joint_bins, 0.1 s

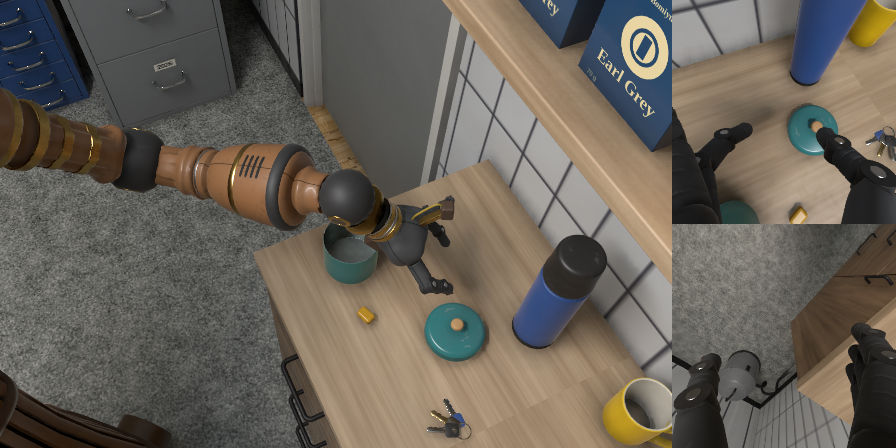R joints 53 0 62 0 -115 -90, 699 -236 234, 0 0 -100, 0 100 0, 126, tips 0 -75 145, 23 74 147, 0 74 147, -23 74 147. L joints 12 32 93 19 -66 111, 649 481 137, 63 20 -75, 31 -95 0, 65, tips 0 43 145, 23 -102 130, 0 -40 147, -23 -102 130. Torso joints 908. Camera 660 -32 1057, -18 48 -86, 94 34 0

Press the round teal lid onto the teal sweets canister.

128 128 128 128 128 128 255 128 128 128 128 128 128 128 128 128 128 128 128 131 118 126 117 129 128 131 128 128 128 128 128 128 128 128 128 128 128 128 128
